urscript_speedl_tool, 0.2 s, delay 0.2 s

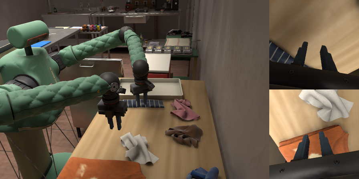R -107 565 762, 4 100 3, 96 -3 -28, 24. L 12 620 1041, 0 100 0, -91 0 -41, 31. Base. Camera 746, -2 46 89, 100 4 0

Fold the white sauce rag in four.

speedl(in_tool([-0.075, 0.019, 0.008, -0.09, 0.07, -0.01]), a=5) # right
rq_move(199) # right
speedl(in_tool([0.000, 0.000, 0.000, 0.00, 0.00, 0.00]), a=5) # left
rq_move(183) # left
set_base([0.000, 0.000, 0.00])
